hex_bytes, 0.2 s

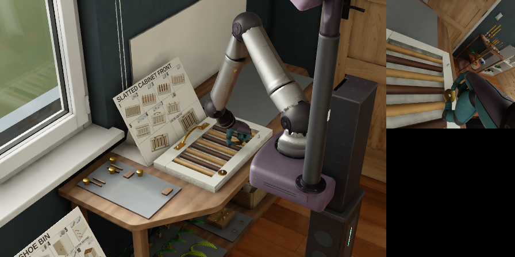R 165 1322 1885, 0 100 0, 90 0 44, 16, tips 17 25 107, 17 68 108, 6 45 63, -10 42 56, -22 42 51. Base. Camera 1382, -1 55 83, 100 1 0

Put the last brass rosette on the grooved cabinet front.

8BDA36809800800800FD9800800800800800800800800800800800800800800800800800800
